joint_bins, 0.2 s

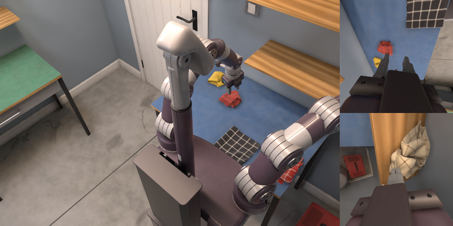R joints 19 26 26 62 36 35 -145, 655 -317 1156, 63 13 -76, 75 15 65, 1. L joints 0 17 29 92 -7 31 -99, 498 204 1038, 20 7 -98, -95 27 -17, 40. Torso joints 773. Base. Camera -377 -339 2066, 41 50 -76, 69 -71 -9

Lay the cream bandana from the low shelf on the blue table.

128 127 128 128 128 128 128 0 128 128 128 128 128 128 128 108 128 128 128 128
